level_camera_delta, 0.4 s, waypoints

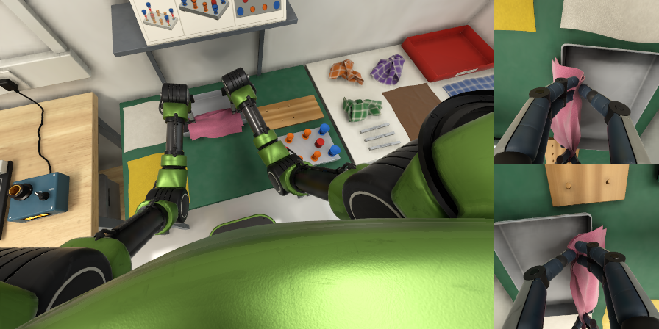R -54 740 552, 1 100 -2, 26 -2 -97, 0, tips 0 -9 146, 12 6 148, -12 5 147. L -245 740 500, 0 100 -1, -26 1 97, 0, tips 0 11 147, 12 -5 148, -12 -5 148. Base. Head -15 69. Camera 1630, 0 93 36, 100 0 0

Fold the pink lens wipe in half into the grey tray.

R489526538501500500500t500518491i500486493m500486494 L489526538501500500501t500481491i500515492m500517492
